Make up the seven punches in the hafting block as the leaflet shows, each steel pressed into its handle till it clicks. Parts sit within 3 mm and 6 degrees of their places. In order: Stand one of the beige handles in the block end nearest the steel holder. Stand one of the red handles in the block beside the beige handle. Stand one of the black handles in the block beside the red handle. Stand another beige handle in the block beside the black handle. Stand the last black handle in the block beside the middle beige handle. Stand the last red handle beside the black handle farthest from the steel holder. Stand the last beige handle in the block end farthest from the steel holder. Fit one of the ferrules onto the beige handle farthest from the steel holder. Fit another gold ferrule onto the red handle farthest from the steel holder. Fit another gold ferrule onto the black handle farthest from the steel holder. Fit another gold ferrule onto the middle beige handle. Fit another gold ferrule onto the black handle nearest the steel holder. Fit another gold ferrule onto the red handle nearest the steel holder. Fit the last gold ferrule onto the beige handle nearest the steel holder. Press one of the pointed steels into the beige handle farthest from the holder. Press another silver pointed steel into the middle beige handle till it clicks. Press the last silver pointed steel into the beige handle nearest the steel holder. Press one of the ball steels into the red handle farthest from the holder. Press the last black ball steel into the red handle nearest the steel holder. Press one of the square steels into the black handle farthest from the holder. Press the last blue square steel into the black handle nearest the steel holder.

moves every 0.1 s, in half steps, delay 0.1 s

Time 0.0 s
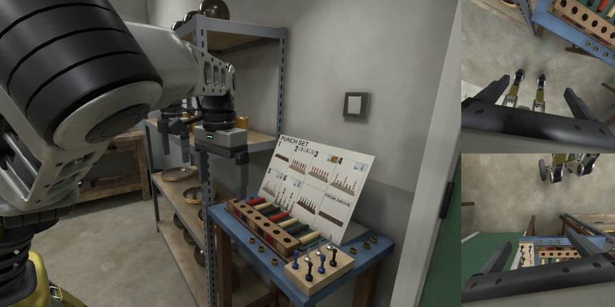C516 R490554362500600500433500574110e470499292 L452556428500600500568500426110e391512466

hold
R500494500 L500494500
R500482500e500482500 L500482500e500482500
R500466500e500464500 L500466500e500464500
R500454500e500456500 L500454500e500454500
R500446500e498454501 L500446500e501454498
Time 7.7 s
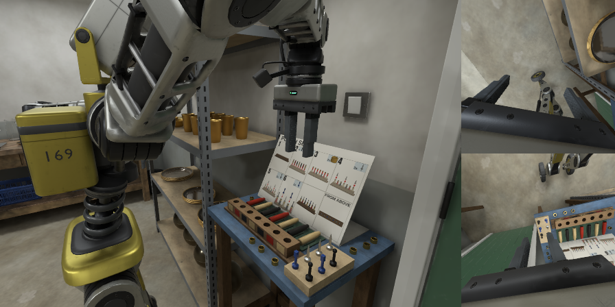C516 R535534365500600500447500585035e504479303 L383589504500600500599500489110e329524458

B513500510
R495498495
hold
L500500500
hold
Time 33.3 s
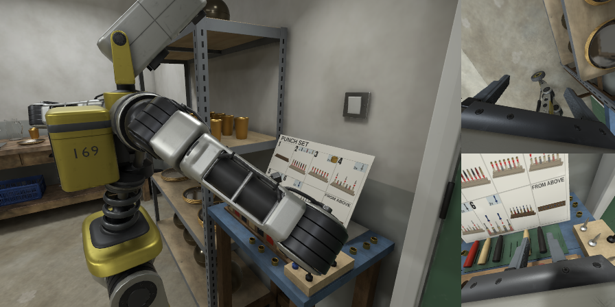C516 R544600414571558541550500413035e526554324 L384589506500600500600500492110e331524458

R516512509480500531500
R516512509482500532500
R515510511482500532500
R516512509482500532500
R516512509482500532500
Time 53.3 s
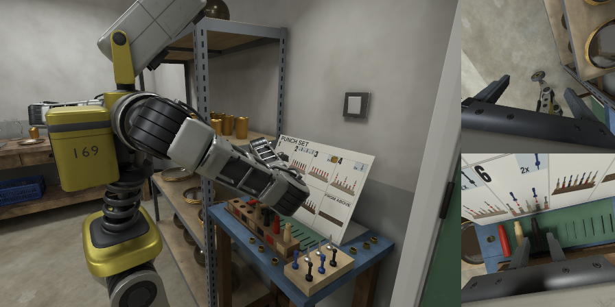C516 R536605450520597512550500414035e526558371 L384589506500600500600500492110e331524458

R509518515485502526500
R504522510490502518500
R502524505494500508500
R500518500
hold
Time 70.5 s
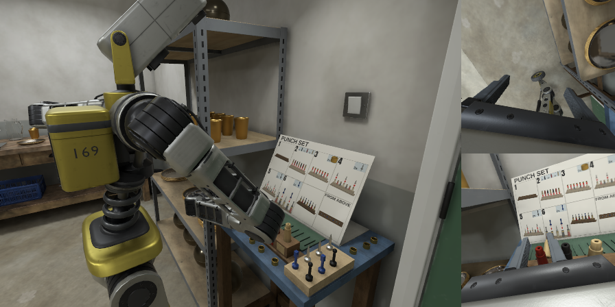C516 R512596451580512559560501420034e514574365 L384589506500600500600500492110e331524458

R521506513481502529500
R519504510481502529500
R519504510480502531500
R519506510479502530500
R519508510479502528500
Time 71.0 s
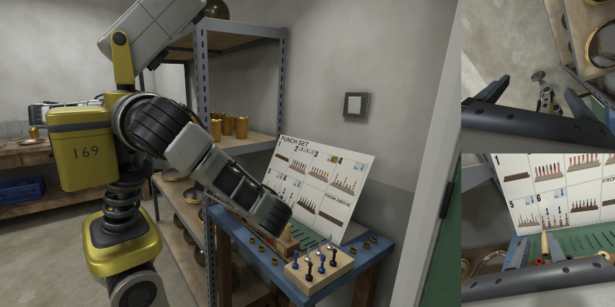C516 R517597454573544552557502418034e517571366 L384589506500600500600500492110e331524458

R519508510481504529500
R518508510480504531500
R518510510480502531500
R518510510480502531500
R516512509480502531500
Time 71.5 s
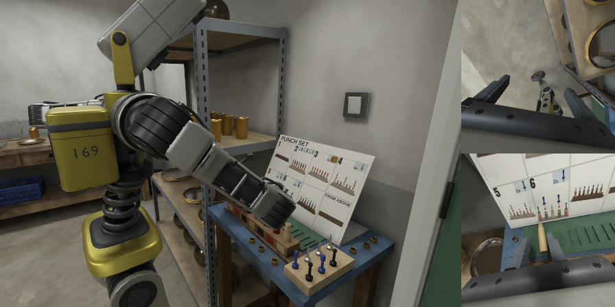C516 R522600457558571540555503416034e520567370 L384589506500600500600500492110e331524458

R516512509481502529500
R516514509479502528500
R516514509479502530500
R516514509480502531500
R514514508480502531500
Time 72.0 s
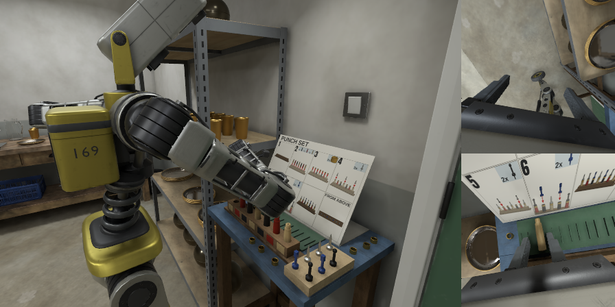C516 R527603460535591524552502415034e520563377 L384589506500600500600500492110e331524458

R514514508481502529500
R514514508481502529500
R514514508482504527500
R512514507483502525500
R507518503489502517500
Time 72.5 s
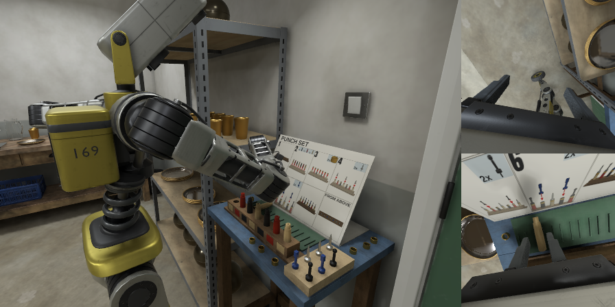C516 R530607462510599506550500413034e519558387 L384589506500600500600500492110e331524458

R504522502494502508500
R502516501
R502506501
hold
hold
R500512500500498500500
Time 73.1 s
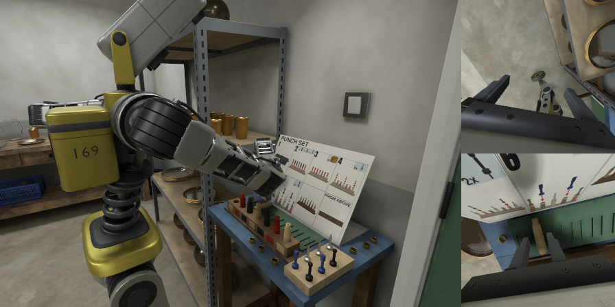C516 R531610462506600503549500413034e518558389 L384589506500600500600500492110e331524458

R500526500
R500536500
R500538500
R500532500
R500522500
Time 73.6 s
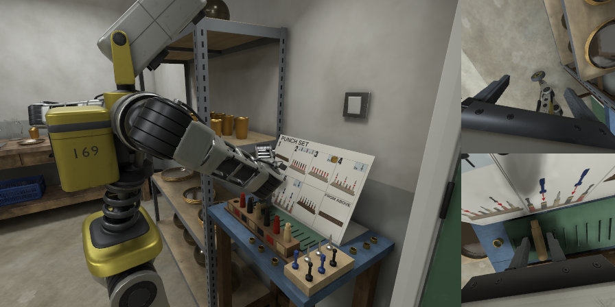C516 R531618462506600503550500414034e515560389 L384589506500600500600500492110e331524458

R500512500
hold
hold
R500500500500500500465
hold
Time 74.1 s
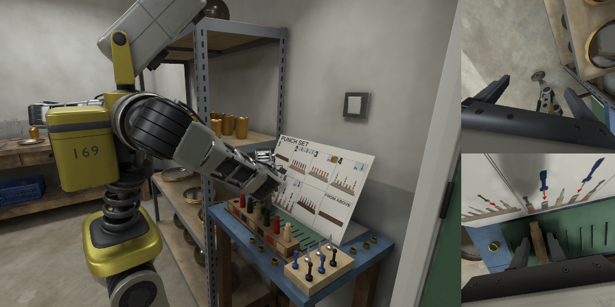C516 R531620462506600503550500413033e515560389 L384589506500600500600500492110e331524458

hold
hold
R500496500
R500482500
R498466499503500499500
R494458499507500490500
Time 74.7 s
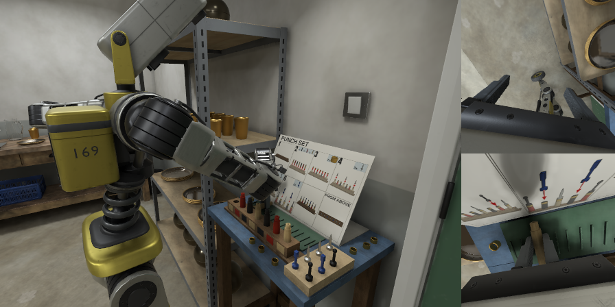C516 R531618462506600504550500414020e516560389 L384589506500600500600500492110e331524458

R489458500513498479500
R483464499517498475500
R481470498518498473500
R480474500519498471500
R480474500519498471500
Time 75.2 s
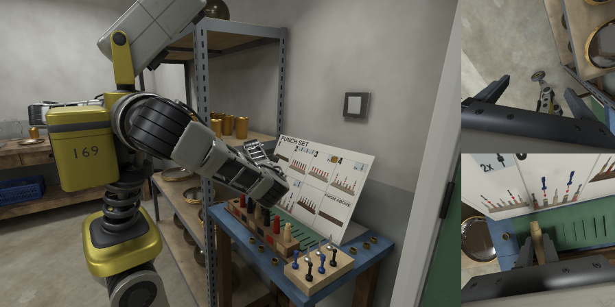C516 R527608462527595518552501414020e519563380 L384589506500600500600500492110e331524458

R481476498519498471500
R481476498519498471500
R480476500519498471500
R478478500519498471500
R478480500519498471500
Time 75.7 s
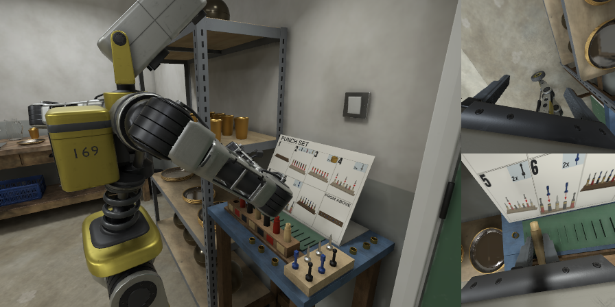C516 R521601462550579535554502416020e519565376 L384589506500600500600500492110e331524458

R478482500519498471500
R479482498519498471500
R478484500521496472500
R478488500521498470500
R477490497520498469500
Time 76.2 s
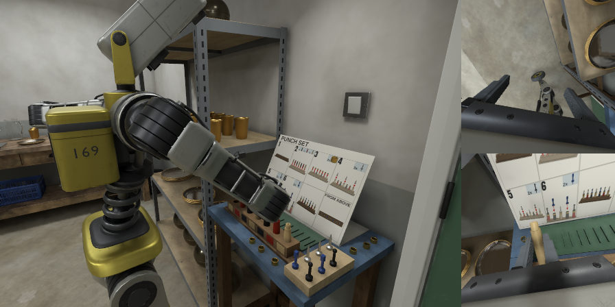C516 R516596462568555549557503418020e517568374 L384589506500600500600500492110e331524458

R477490497519498471500
R477492499519498471500
R475494498519498471500
R476494496519498471500
R476494496519498471500
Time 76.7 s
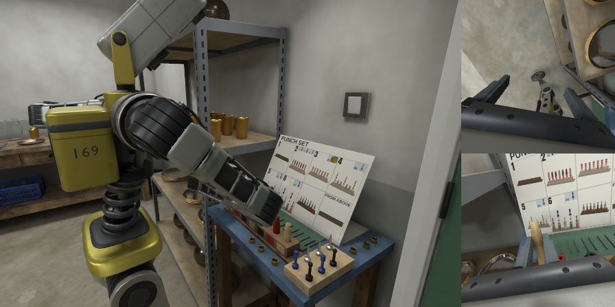C516 R509594461578525557559502419020e513572376 L384589506500600500600500492110e331524458

R474496495519498471500
R476498496518498473500
R477500497517498475500
R486512498511498483500
R492522499505498493500
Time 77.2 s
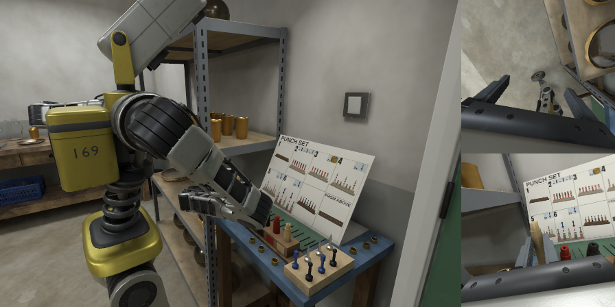C516 R503594460580495560561500420020e507575378 L384589506500600500600500492110e331524458

R498516499501500498500
hold
hold
R500508500
R502516501
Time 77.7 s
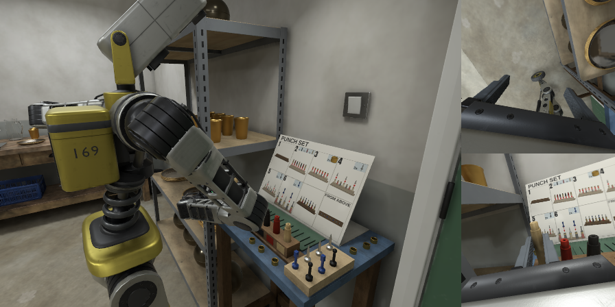C516 R502596460579493561561500421020e506576378 L384589506500600500600500492110e331524458

R500520500
R500522500
R500528500
R499532502
R500530500
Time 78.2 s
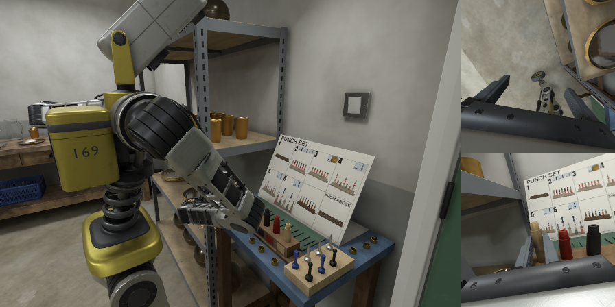C516 R502603460579493560561500420020e503578378 L384589506500600500600500492110e331524458

R500526500e491502505
hold
R500504500
hold
hold
R500500500500500500515
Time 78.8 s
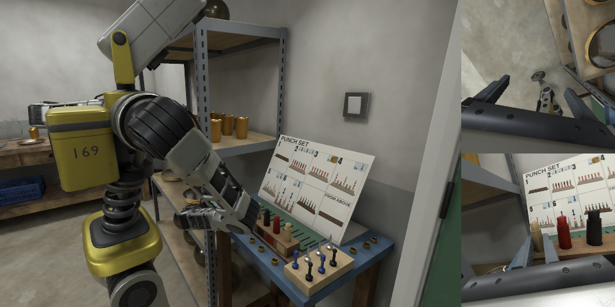C516 R502607460579493561561500421020e502578379 L384589506500600500600500492110e331524458

R500500500500500500511
hold
hold
R500490500
R500472500
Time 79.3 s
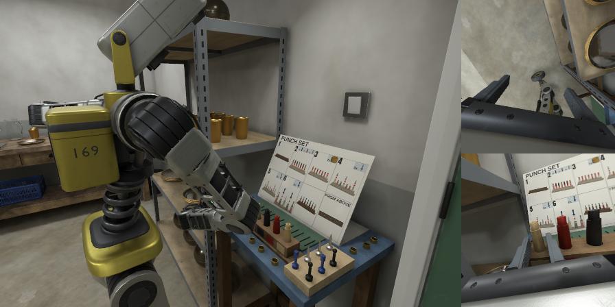C516 R502607460579493561561500421031e502578379 L384589506500600500600500492110e331524458

R502448501499498502497
R504424506495498502507
R510428513488494508500
R517456522479488513500
R520484526476484516500
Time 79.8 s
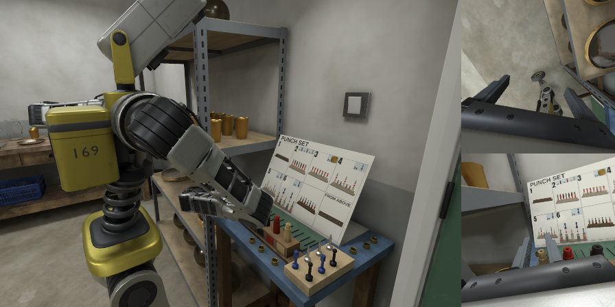C516 R504591463576504565565497424028e512572377 L384589506500600500600500492110e331524458

R519500528473484517500e536466496
R519508528472484519500e536466498
R519510528472484519500
R518512525472484519500
R516514524472482519500
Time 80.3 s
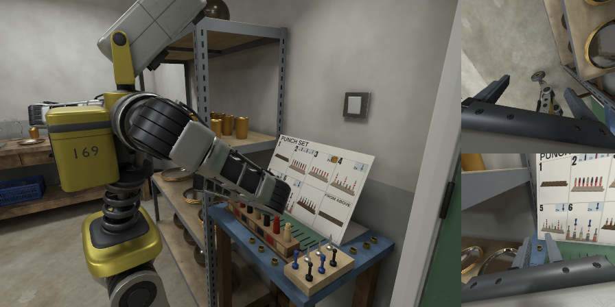C516 R509593470563533571577491436028e520563376 L384589506500600500600500492110e331524458

R516516524472482519500
R518518523472484519500
R518522525472484519500
R517526522472484519500
R515528521472484519500
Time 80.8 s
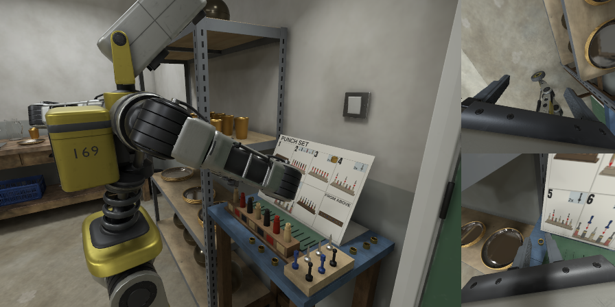C516 R514598476544560567587491452028e526554378 L384589506500600500600500492110e331524458

R515530521472482519500
R515532521472482521500
R517534520470484520500
R516532520472484519500
R515530517475484518500
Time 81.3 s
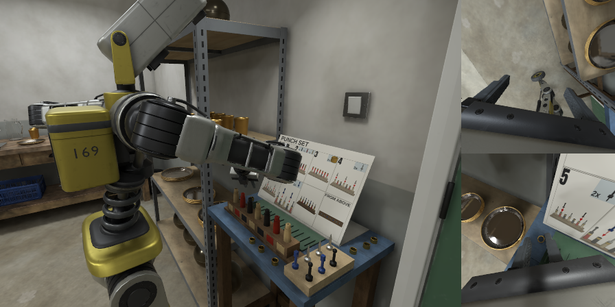C516 R518607482521582553595496468028e526546385 L384589506500600500600500492110e331524458

R510528513479488513500
R505530509488494508500
R501526503494496504500
hold
R500502500500500500500
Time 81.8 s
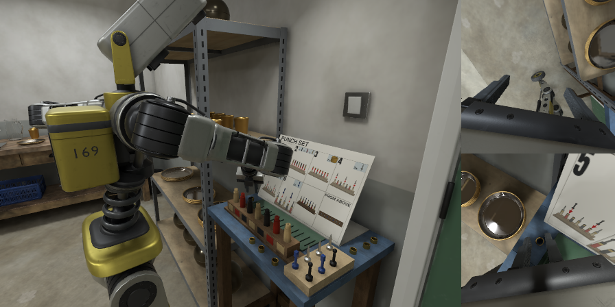C516 R520613484512588545597500474028e523546390 L384589506500600500600500492110e331524458

hold
hold
R500510500
R498522499
R498532499
R501534498
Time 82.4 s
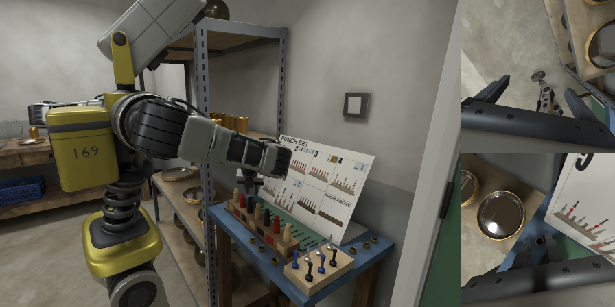C516 R520617484512588545597500474028e522549391 L384589506500600500600500492110e331524458

R501528498
R500520500
R499510502
hold
hold
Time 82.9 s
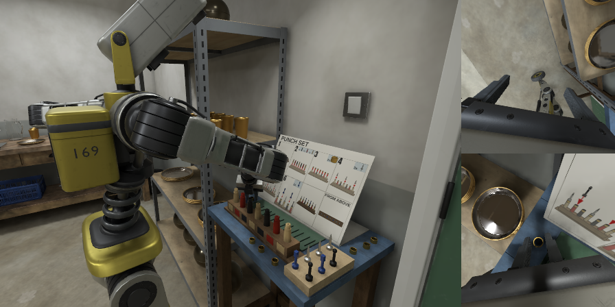C516 R520622484512588545597500474028e520551391 L384589506500600500600500492110e331524458

R500500500500500500472
hold
hold
hold
R500496500
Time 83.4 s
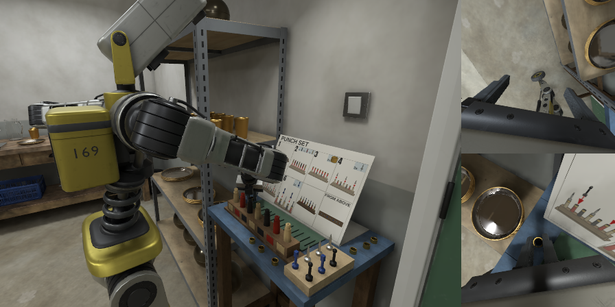C516 R520622484512588545597500474017e520551391 L384589506500600500600500492110e331524458

R501484498
R498468495
R486452481
R474440465
R464436452
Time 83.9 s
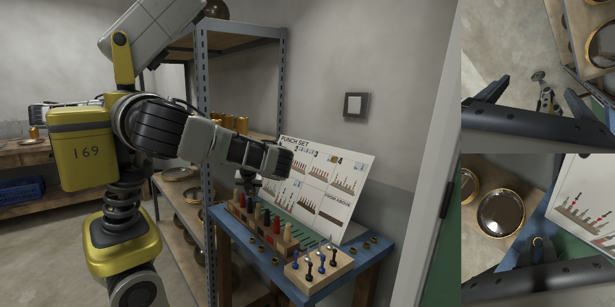C516 R517612480512588546597500474017e526547387 L384589506500600500600500492110e331524458

R460436446
R457436443
R455440442
R458446445
R463458449
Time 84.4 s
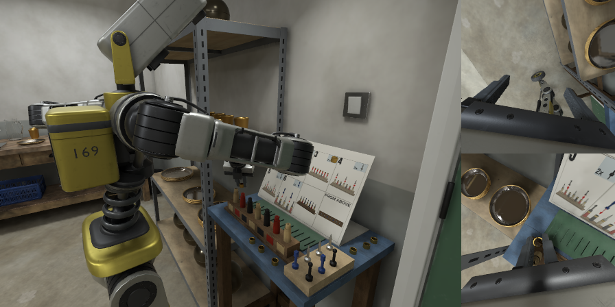C516 R505596465512588546597500474017e533540377 L384589506500600500600500492110e331524458

R474484465
R485510483
R494514493
hold
R500500500
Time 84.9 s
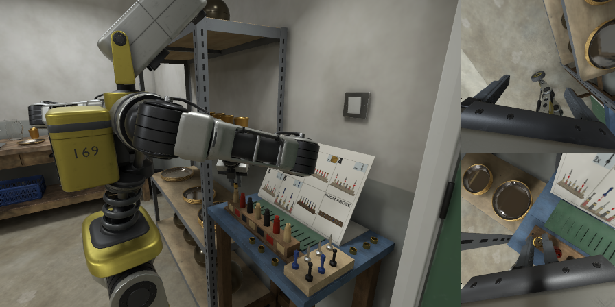C516 R502595460512588545597500474017e534540375 L384589506500600500600500492110e331524458

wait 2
R499506502
R499510502
R500512500
R502510501
R502512501
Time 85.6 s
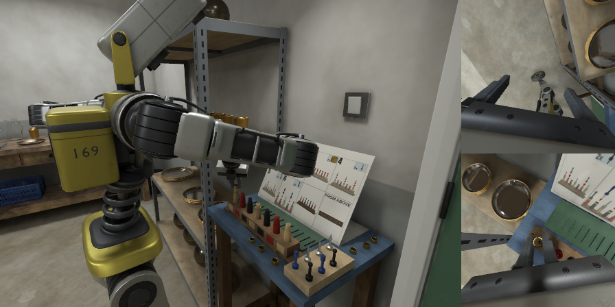C516 R502597461512588545597500474017e533541375 L384589506500600500600500492110e331524458

R500512500
R498510499
R500510500
R500510500
hold
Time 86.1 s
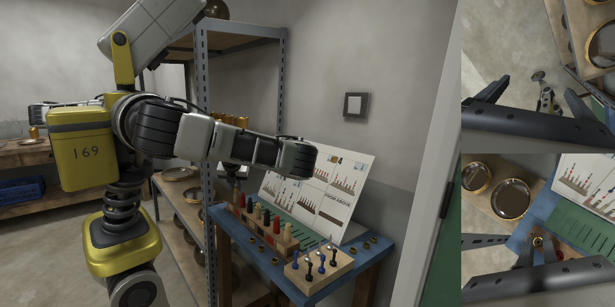C516 R502600461512588545597500474017e533542375 L384589506500600500600500492110e331524458

hold
hold
R500498500500500500515
R500500500500500500510
R500500500
hold
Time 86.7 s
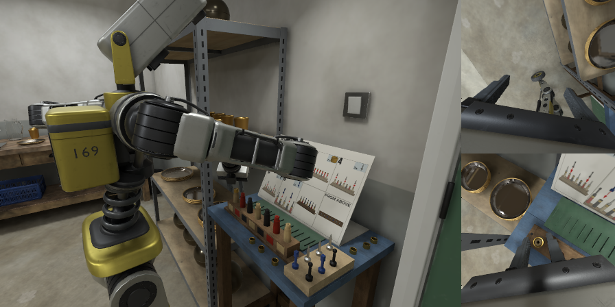C516 R502600461512588545597500474027e533543375 L384589506500600500600500492110e331524458

R500494500
R501476498
R504466484497504503500
R511472453489514506500
R519486425481522509500
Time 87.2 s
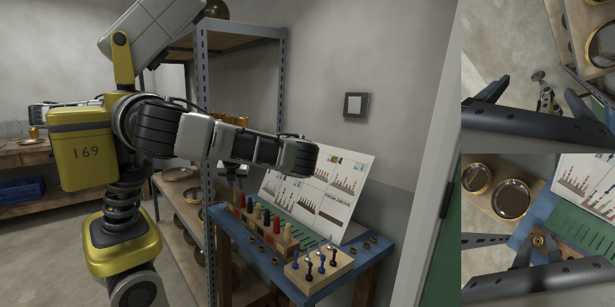C516 R502595458512589543596501472027e534539372 L384589506500600500600500492110e331524458

R520498411477526512500
R520510406477528514500
R520522406477528514500
R518534406477528514500
R519546404477528514500
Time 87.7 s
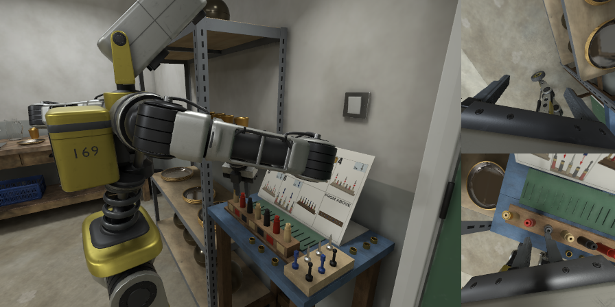C516 R508597434509597522586503449027e537538357 L384589506500600500600500492110e331524458

R518554406477526514500e499506441
R518558412477524512500
R516554426481522509500
R509546454487514505500
R503534477494506504500
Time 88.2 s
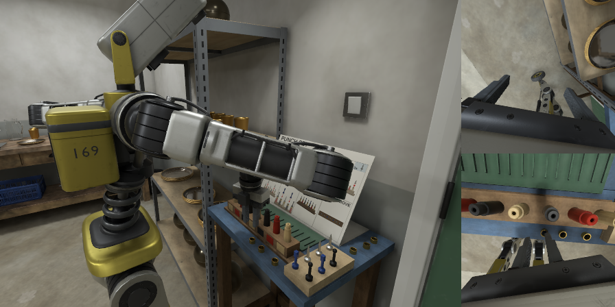C516 R512611411501600501572500430027e536541344 L384589506500600500600500492110e331524458

R501518494
hold
hold
hold
hold
R499518502501500498500
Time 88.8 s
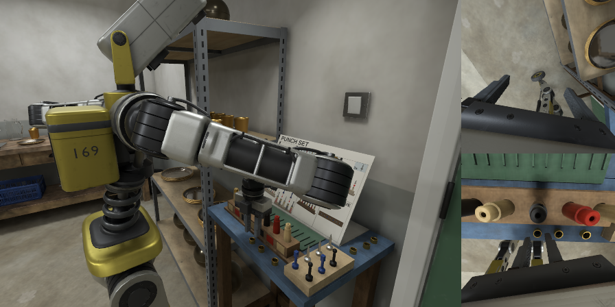C516 R512615410500600500571500429027e536542344 L384589506500600500600500492110e331524458

R501538503
R499542502
R500534500
R500518500
R500506500
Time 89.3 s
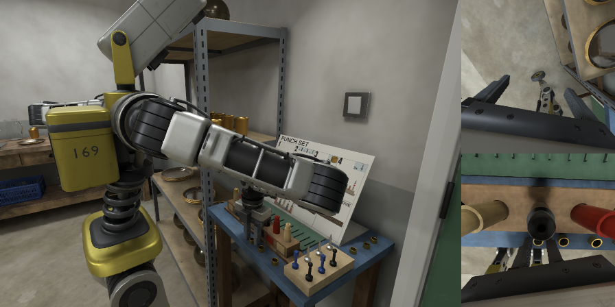C516 R512623410500600500571500429027e535546345 L384589506500600500600500492110e331524458

hold
R500500500
R500498500500502500472
hold
hold
hold
